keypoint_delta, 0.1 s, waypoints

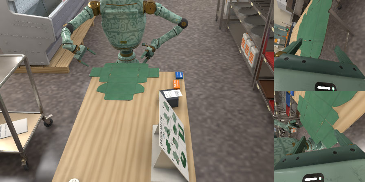R -399 1004 1846, 69 71 16, -51 62 -60, 95. L 1 1154 2062, -60 42 -69, 3 86 50, 110. Base. Camera 1176, -2 58 81, 100 4 0

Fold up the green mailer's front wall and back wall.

R501499501500500499497500500 L498502502499499500494498503 B500500500
